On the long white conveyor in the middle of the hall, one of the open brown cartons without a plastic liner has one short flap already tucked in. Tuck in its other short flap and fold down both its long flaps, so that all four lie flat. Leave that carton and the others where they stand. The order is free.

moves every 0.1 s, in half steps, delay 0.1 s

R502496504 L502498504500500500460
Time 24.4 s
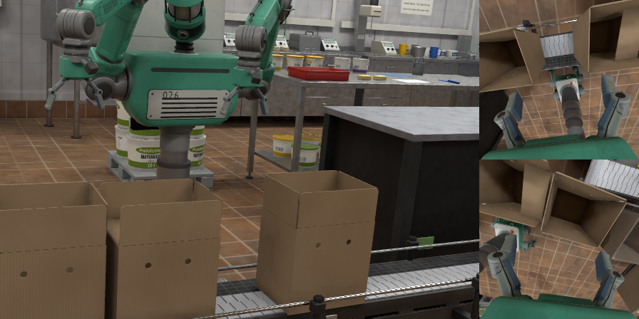C513 R400572667500600500412500452116e425488744 L510575714500600500412500452116e529494793

L497510497499500503460
L493528490496502506460
L489550479495502509500
L484568472494502511460
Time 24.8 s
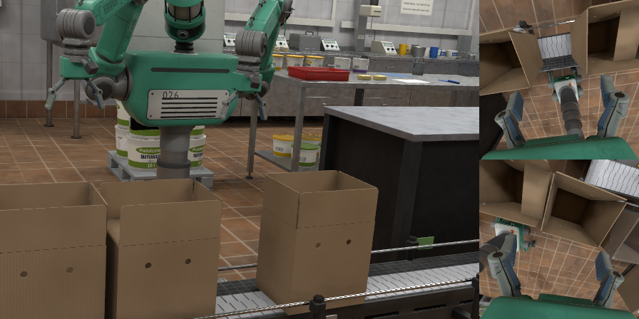C513 R400572668500600500412500452116e425488744 L509580712497600499412497453108e530495791

L480578467493504514460
L482580467491504515460
L482582468491504515460
L480582469491504515460
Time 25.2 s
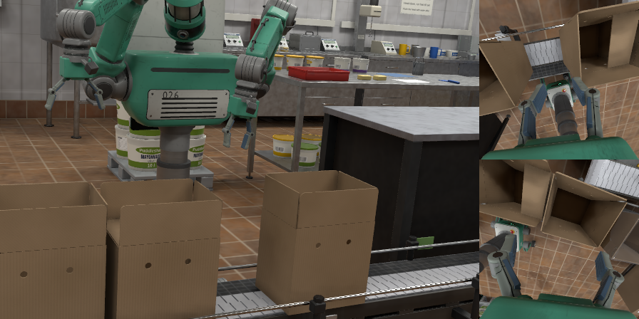C513 R400572667500600500412500452116e425488744 L505598704487599494412486455033e533504782

L480582469492504517471
L483580470492504517500
L485570474490502513500e524566464
L488556481491502510500
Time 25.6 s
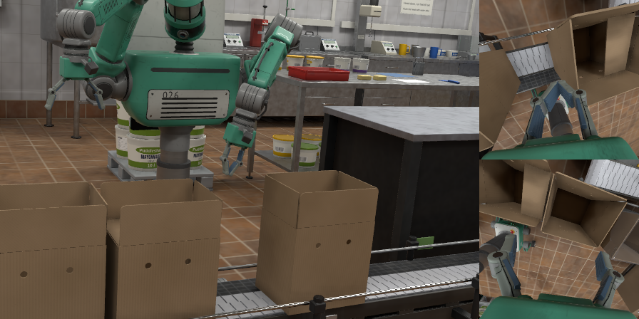C513 R400572667500600500412500452116e425488744 L501616697476596490413474459000e537517773

L493532490
L498510496
L501498502498500501500
hold
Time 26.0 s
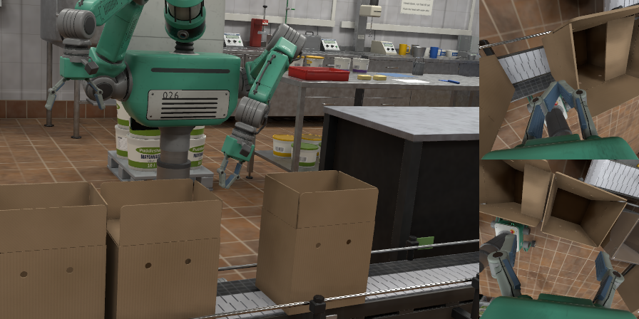C513 R400572667500600500412500452116e425488744 L499623694472595487413469460000e539525769

R501496502500500500460
R510506502499500498460 L488516497
R524522505501502497460 L467546488
R540540507504502494460 L448558479
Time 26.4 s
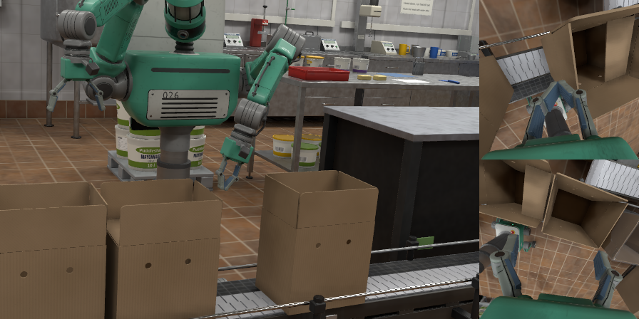C513 R402573668501600500412501452104e425488744 L497626694472595487413469461000e539526768

R553556508505504491460 L434546472
R560562509504504490460 L427538470e449566467
R565562510504504490460 L424542469e458584468
R564562508504504490465 L436548473e469592472
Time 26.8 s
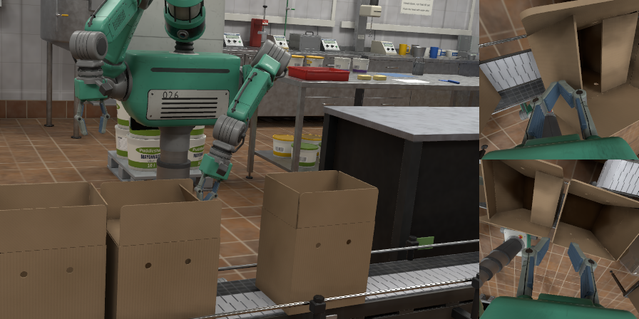C513 R413586669507600504411508455025e428491740 L483637687472595487413469461000e529538761

R564564508505504491500 L450552480e476590480
R563562510504504490500 L466546486e481578486
R565562510502504490500 L480538493e491564493
R556554509502502490500 L490526498e493548494
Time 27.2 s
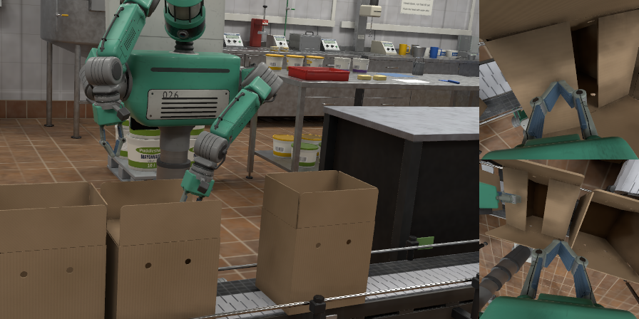C513 R427601670514599507411516458000e431496735 L472648682472595487413469461000e523556757

R544542507503502492500 L498516501e499532498
R526522506 L499506503e498524496
R510508504
hold
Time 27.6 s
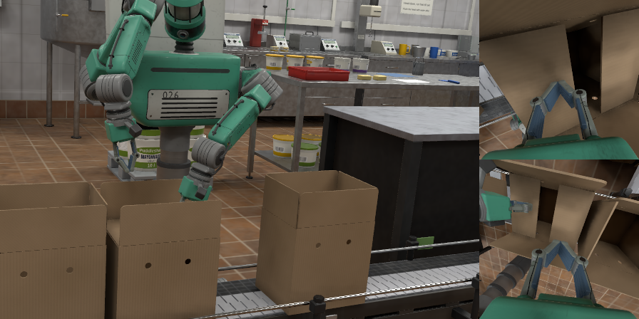C513 R435610671518598509411520459000e434500731 L472651682472595487414469461000e523561757

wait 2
R501496502
R501494502
R502492504
hold
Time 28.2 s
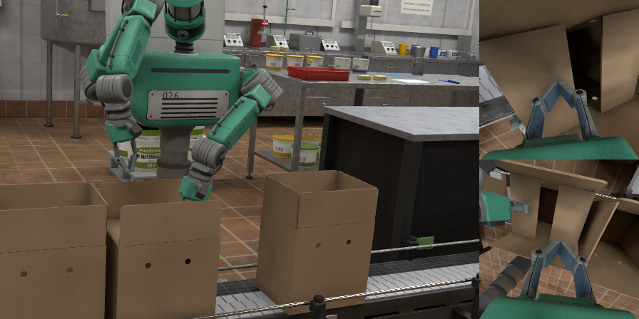C513 R435610671519598509411521459000e433500731 L472651682472595487414469461000e523562757

R501496502
hold
hold
R505498496 L499488507
R513502486 L499466513
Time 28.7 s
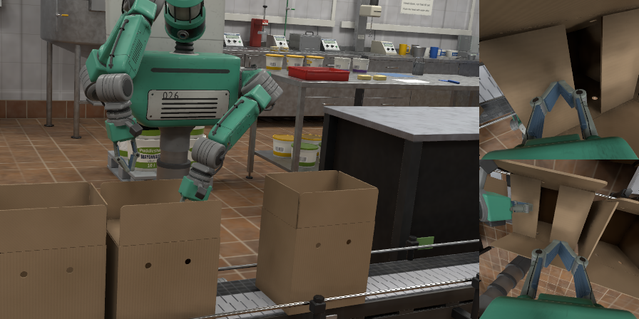C513 R435609671519598509411520459000e433500731 L472651682472595487414469461000e523562757

R521506474 L497436523
R529508466e515534470 L493414535
R533510460e518538466 L489408546
R535512459e516540465 L486412554
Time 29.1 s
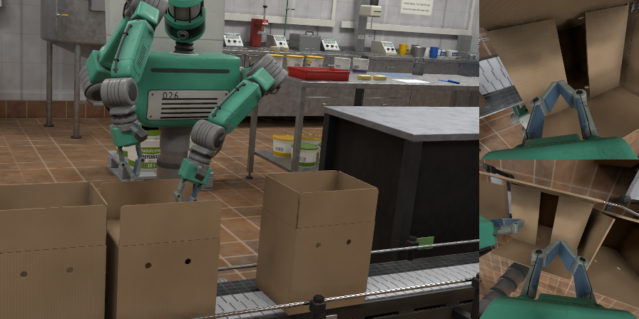C513 R441611664518598509411521459000e435504727 L470637687472595486414469461000e526549758

R534514457e511542465 L482420564
R532516458e509544464 L475432576
R533516460e507544465 L470446584
R533516460e508546466 L469464591
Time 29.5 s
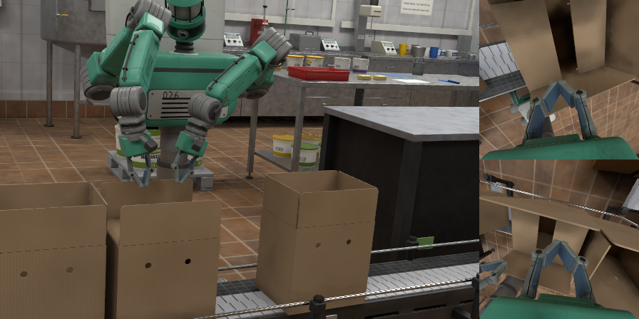C513 R448615654518598509411520459000e438512721 L466621701472595486414469461000e528529765

R534520453e505556461 L469490591
R540528442e504572453 L469514585
R533542454e502570458 L479540559
R516556487e504552472 L496556521e491532480
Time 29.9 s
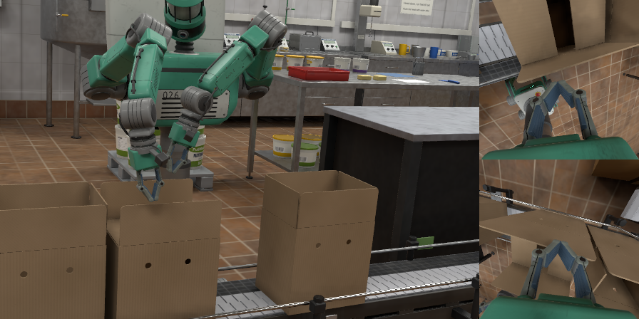C513 R456621643518598509411520459000e440524713 L459622720472595486413469461000e524516771

R495552524e503518492 L513554484e522562465
R477538558e504486509 L527540450e536574463
R467530577e501470517 L536532431
R466534584e497474514 L538536425
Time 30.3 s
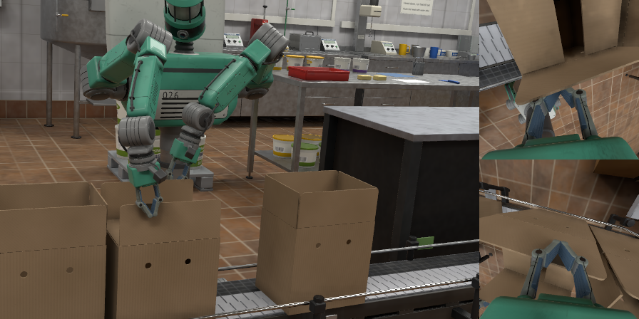C513 R453632649519598509411521459000e441527712 L462633713472595487414469461000e526526766

R468542574e495488504 L534544431
R474550561e492504492 L530552442
R480550545e493516483 L520550459
R486546530e494524481 L511544476
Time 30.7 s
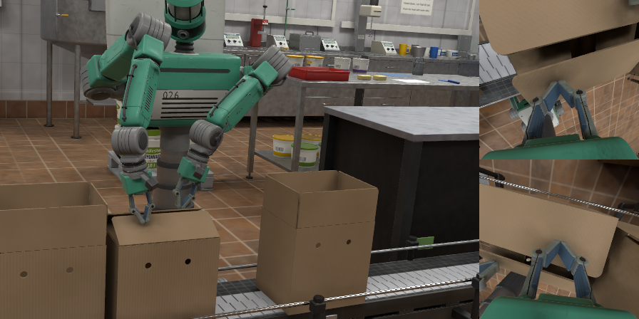C513 R447643664519598508411520459000e440523714 L469643699472595488414469460000e530542760

R493532518e497524484 L508532488
R498518510 L503518497
R500506504 L501506502
hold
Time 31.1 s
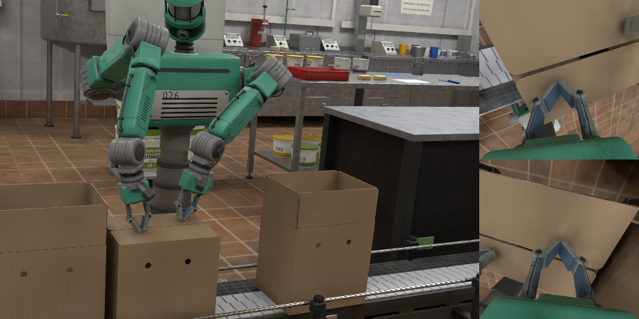C513 R446649667519598509411521459000e438526711 L470650696472595487414469461000e530550759

hold
R501466502 L498468505
R500432504500500500540 L497432508500500500540
R499406507500500500540 L494402516500500500540
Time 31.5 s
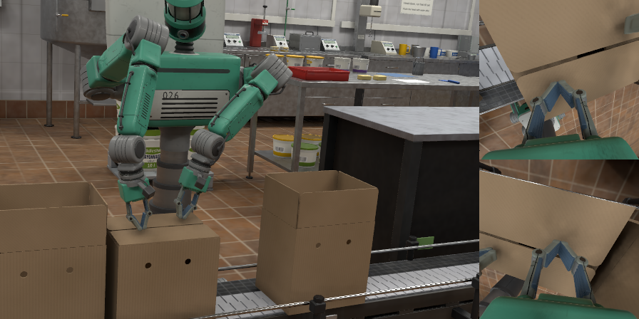C513 R446645666519598509411521459000e438524712 L470646696472595487413469461000e530548759

R497400512500500500540e504446546 L492396527500500500540
R495398515500500500540e504446550 L486396534500500500540
R494402518500500500540e501450549 L483402542500500500540
R492414517500500500540e490456539 L483418542500500500540
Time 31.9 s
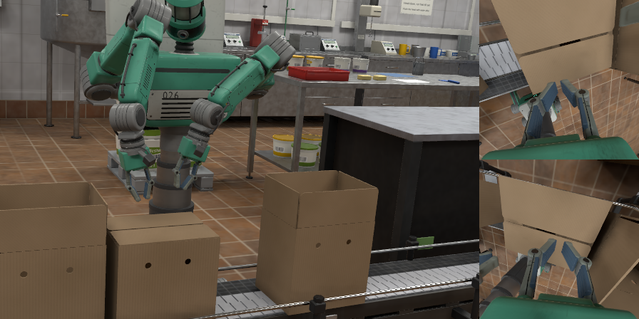C513 R445624669519598508411521459026e438511722 L468624702472595487413469461021e531531764

R495436515500500500540e475462524 L484440535501500502540
R498466510502500499540e479480507 L491468519503500501540
R500488504502500499540e492496497 L499490507502500499540
R500496500501500502523e500504494 L501498502500500500528
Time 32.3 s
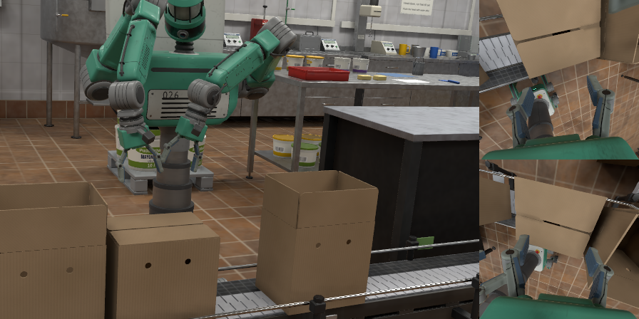C513 R444613671519598508411521460100e435502729 L465614707472595487414469460097e531521769

Re500504494
R502496504
hold
hold
hold
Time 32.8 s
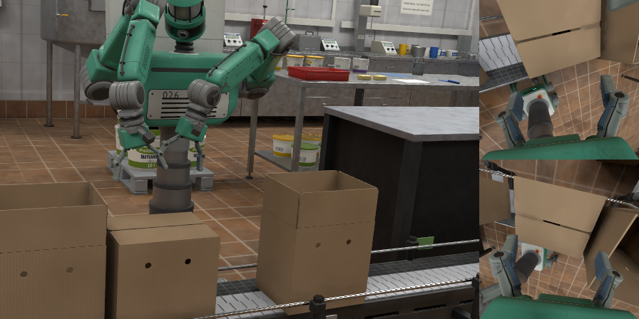C513 R444613671518598509411520460114e434502729 L465614707472595487414469460115e531521769

L502494504
hold
hold
hold
hold
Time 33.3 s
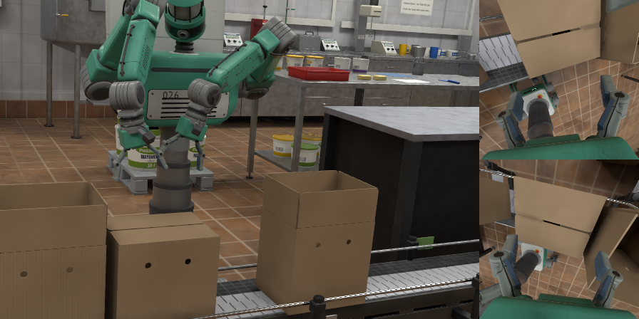C513 R444613671519598509411520460114e434502729 L465613707472595487414469460115e531521770

hold
hold
hold
hold
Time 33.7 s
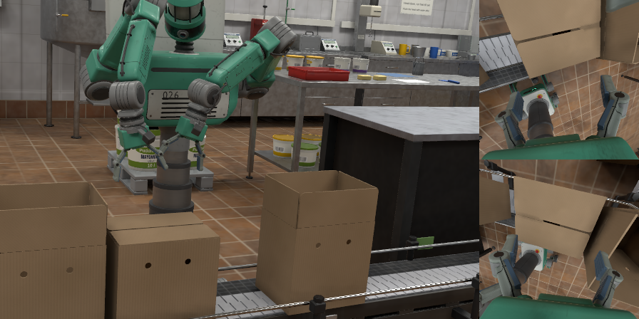C513 R444613671519598509411520460114e435502729 L465613707472595487414469460115e531521770

hold
hold
hold
hold
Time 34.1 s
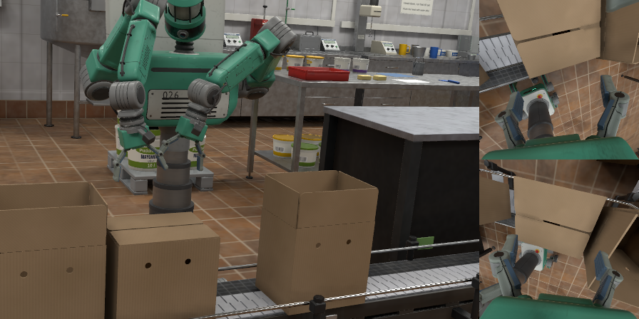C513 R444613671519598509411520460114e435502729 L465614707472595487414469460115e531521770

done
